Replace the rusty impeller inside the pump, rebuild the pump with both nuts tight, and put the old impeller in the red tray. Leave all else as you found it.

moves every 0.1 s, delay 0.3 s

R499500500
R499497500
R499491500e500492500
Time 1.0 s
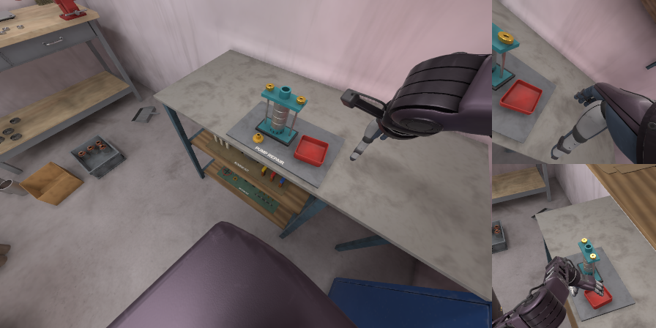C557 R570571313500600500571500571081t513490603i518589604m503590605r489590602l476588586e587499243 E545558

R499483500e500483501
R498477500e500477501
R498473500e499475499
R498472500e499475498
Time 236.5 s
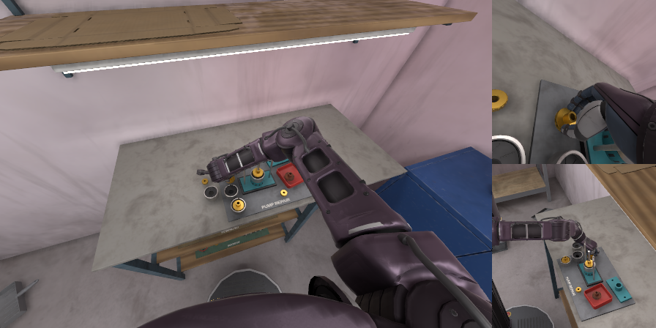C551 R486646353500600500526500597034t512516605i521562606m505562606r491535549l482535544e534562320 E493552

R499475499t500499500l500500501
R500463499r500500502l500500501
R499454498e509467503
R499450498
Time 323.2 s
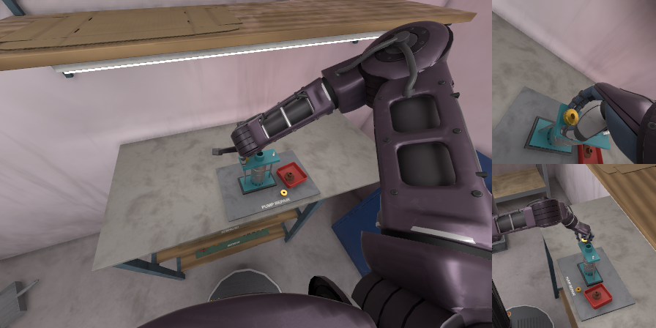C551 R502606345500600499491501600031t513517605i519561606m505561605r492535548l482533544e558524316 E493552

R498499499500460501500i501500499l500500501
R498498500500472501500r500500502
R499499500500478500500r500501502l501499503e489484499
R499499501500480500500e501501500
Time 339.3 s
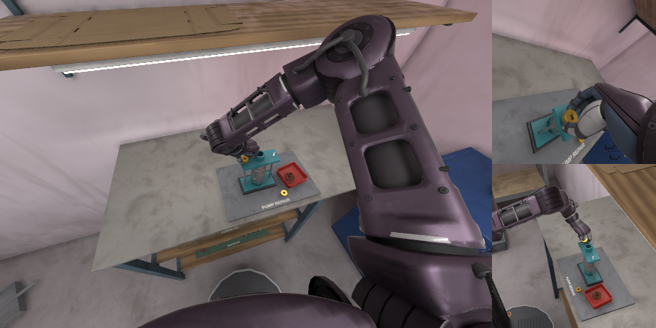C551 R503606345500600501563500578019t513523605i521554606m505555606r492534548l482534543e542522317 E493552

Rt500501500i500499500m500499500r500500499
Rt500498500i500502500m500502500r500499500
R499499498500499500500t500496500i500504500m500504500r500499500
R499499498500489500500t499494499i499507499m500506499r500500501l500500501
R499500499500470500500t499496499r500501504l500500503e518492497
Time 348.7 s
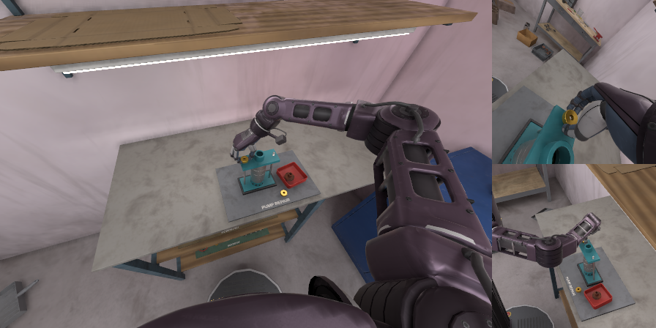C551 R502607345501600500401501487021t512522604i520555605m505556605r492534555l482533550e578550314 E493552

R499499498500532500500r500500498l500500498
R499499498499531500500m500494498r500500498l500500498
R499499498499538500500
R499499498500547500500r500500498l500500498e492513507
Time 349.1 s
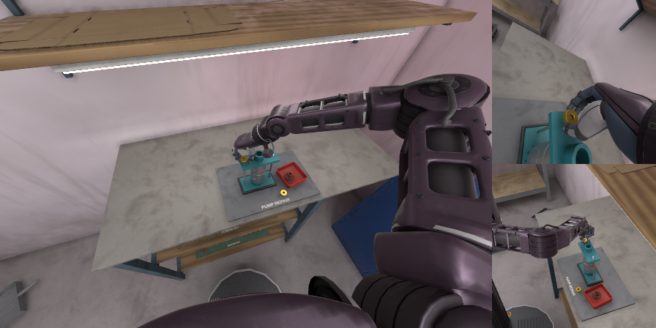C551 R502607345500600501409500540020t512522604i521554605m505555605r492534552l483533547e579535312 E493552

R499499499501553500500
R499499499501554500500e469503514
R499499498500555500500r500501499l500501499e454486514
R499499498500554499500e441471511
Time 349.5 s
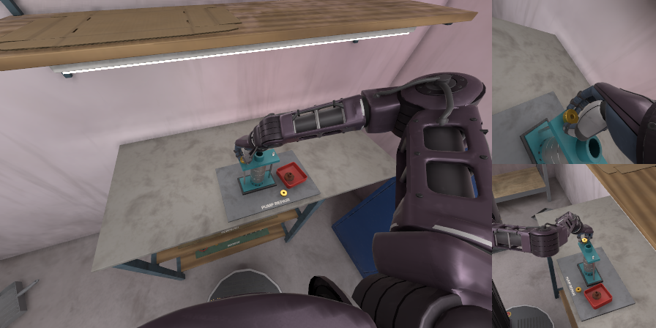C551 R502607345500600499442501582020t512523604i521555605m505556605r492534550l482533545e577537313 E493552

R499499498500554499500e434465505
R499499498500554499500e434466498
R499498498500539499500i498491497r499501499l500501499e451477495
R499498498500519499500
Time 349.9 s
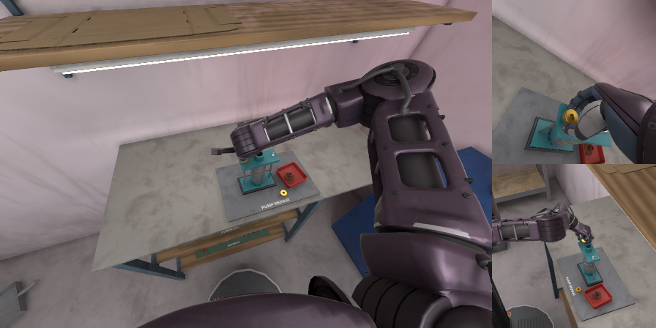C551 R502607345499600500515501599020t512523604i521555605m505556605r492535548l482534543e560533318 E493552

hold
Rt503510498i498492498r500501499
Rt502506499i499495499m500496499
Rt500503499i499497499m500498499
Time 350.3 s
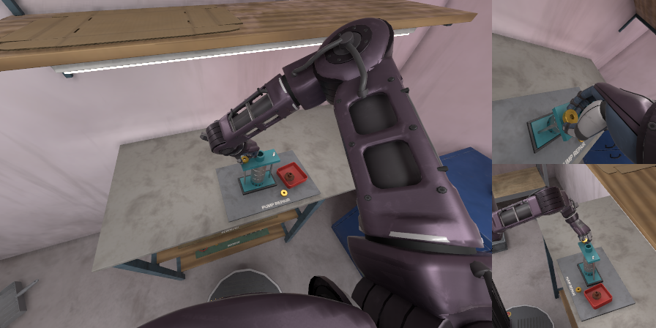C551 R502607345499600501563500578020t512523604i520555605m505556605r491535547l482535543e542523317 E493552

Rt499500500i501500500m500501500r500499500
R499499498500499500500t499498500i500502500m500503500
R499499498500498500500t500496500i500503500m500504500
R499499498500484500500
R499499499500464499500t500498500e522492497
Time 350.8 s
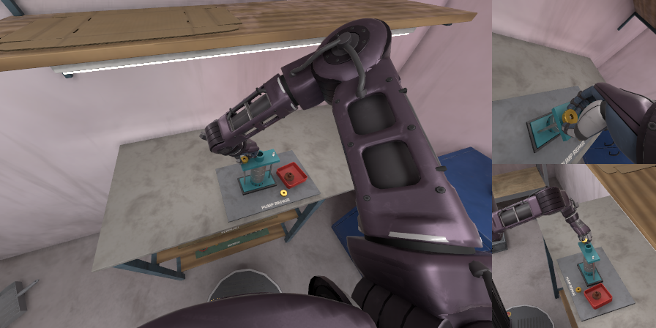C551 R502607345500600500564500577022t513522604i520556605m505556605r491536547l482535542e541523317 E493552

R500500499500451500500i500501500r500500501e538498497
R500500498500448500500i500502500r500499503l501498502e556515498
R500500498500447500500l500498504e565530497
R501499500500447500500r500499505l500499503e559528492
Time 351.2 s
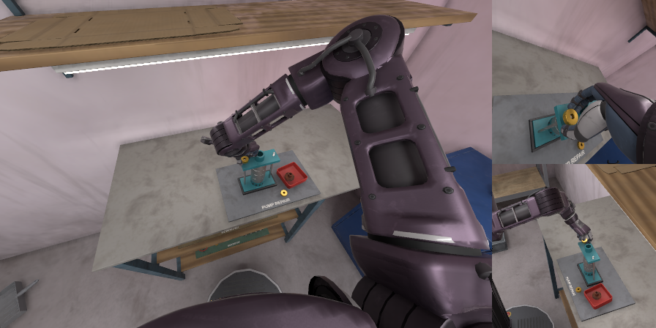C551 R502607345500600500542500591029t513518604i520559605m505560605r491535547l482535542e546522317 E493552

R500499500500447501500l500500502e548519488
R499500499500447501500r500500503
R499499499500456501500t500499500m500501500r500500503l500500501
R498499500500467501500r500500502l500500501
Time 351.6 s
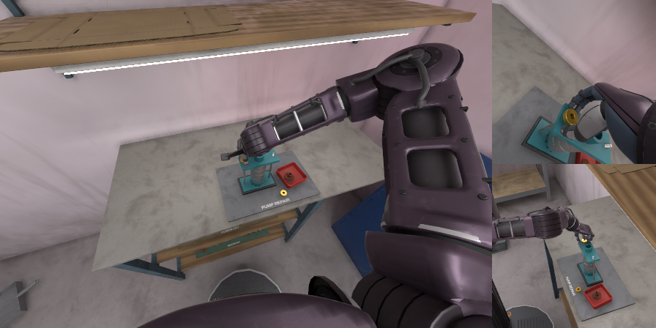C551 R502607345501600500469501595030t513518604i520561605m505560605r492534550l482533546e568530315 E493552

R498499500500475500500r500500502l500500501
R499499501501479500500l501500501e497495500
R499499501501478500500l501500501
R500500499500472500500l500500501e525551502
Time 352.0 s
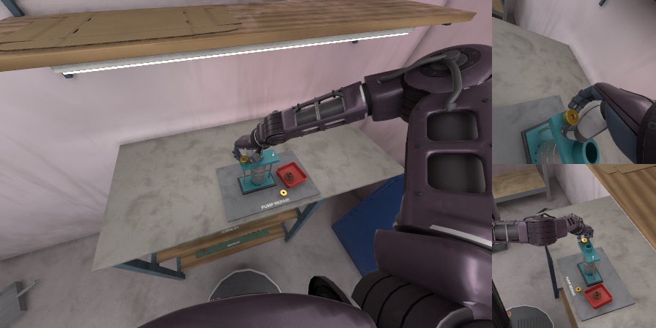C551 R502607345500600499418500558031t513518604i520561605m505561605r492534554l482533547e574527312 E493552

R500500498500465500500l500500501e520559502
R501500499500459500500l500500501
R499499499500453500500l500500501
R497499498500454501500l500500501
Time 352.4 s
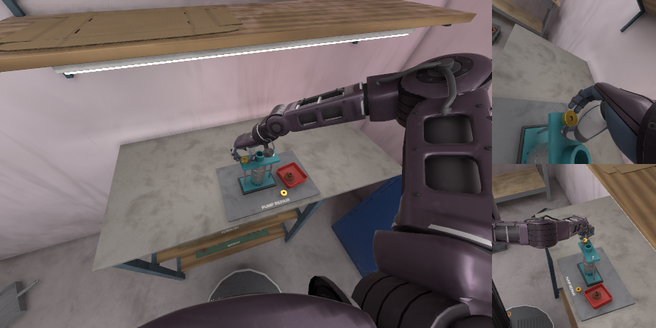C551 R502607346500600500404500527031t513517604i520561605m505561605r492534555l482533548e577534313 E493552

R497499498501472501500
R499500498501490500500
hold
hold
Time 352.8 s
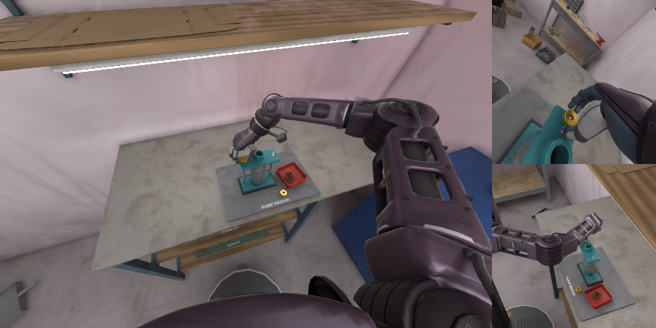C551 R502606345500600500406500466031t513517604i520561605m505561605r492534555l482533549e574550316 E493552

hold
Rt500502500i499497500m500498500
Rt500505500i499495500m500495500
Ri500495500
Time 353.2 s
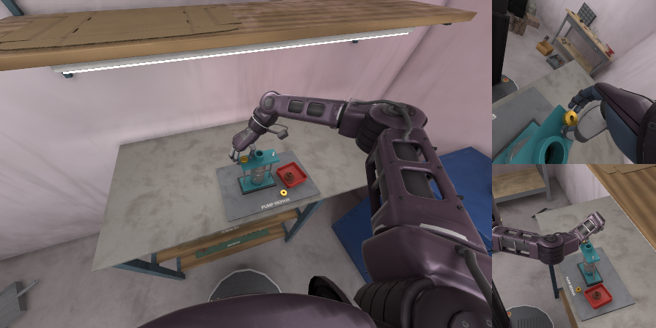C551 R502606345499600500409500458031t513517604i520561605m505561605r492534555l482533550e572551317 E493552

R499500499500501500500t500501500i500495500m500495500
R499500499t500499500i500495500m500495500
R499500499500504500500i500495500m500495500
R499500499500522499500t500504499i500499499m500499499
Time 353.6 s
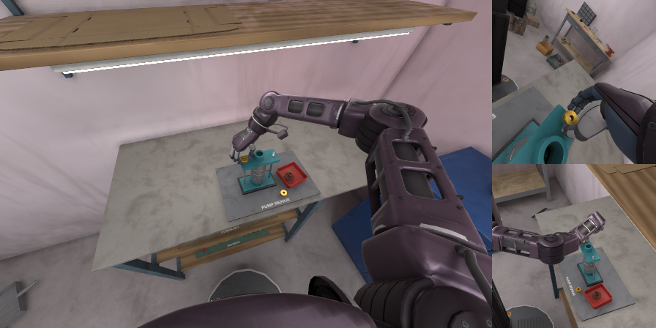C551 R502607345500600500409500458025t513520604i520556605m505557605r492534555l482533550e572551316 E493552

R500500499500540499500t501511498i499497499m500498499r500500498l501500499e523483489
R501499499501545500500t502516496i499495498m500496498l501500498
R499499499501541501500t502515496i499493498m500494497r500500497e510466492
R498499499500536501500t502512497i498491497m500492497l500500498
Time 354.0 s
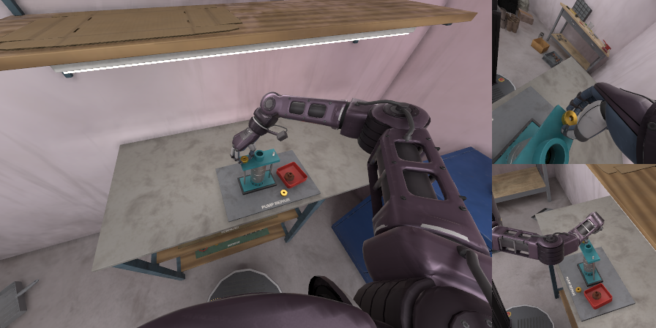C551 R502607345500600500404500471022t512519604i520553606m505554605r492534555l482533550e575550315 E493552

R499499499500532500500r500500498l500500498e488458498
R499499498499530500500r500500498
R499499498499528500500t503513497r500500498l500501498
R500499498500532500500
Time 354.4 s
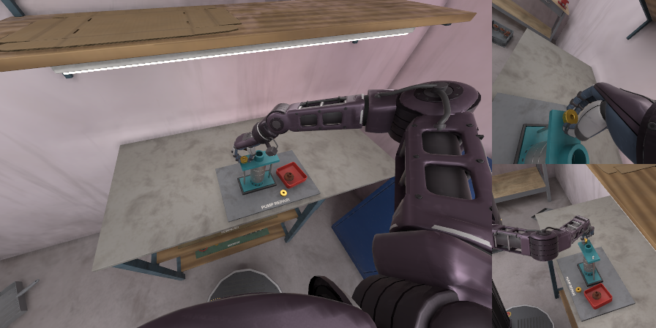C551 R502607346500600501404500529020t512522604i520554605m505555605r492534553l482533547e579538312 E493552

R500499499500542500500i499492498r500500498l500501498
R499499499501551500500e487517510
R499499499501554500500
R499499498501555500500t502511497r500501498l500501499e463499514
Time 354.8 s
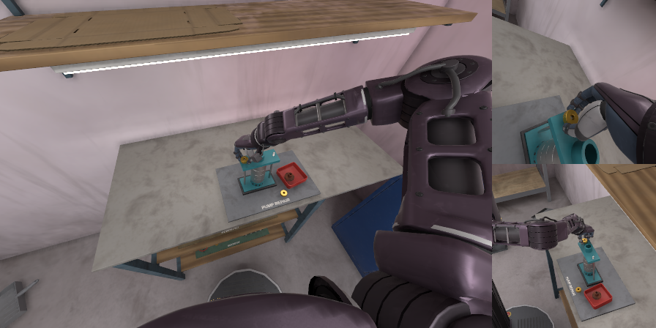C551 R502607345500600500424501565020t512523604i520554605m505556605r492534550l482534545e577532312 E493552

R499499498500554500500e449482512
R499499498500554499500e437468507
R499499498500554499500e433464500
R499498497500547499500t502512497r500501499e442472495
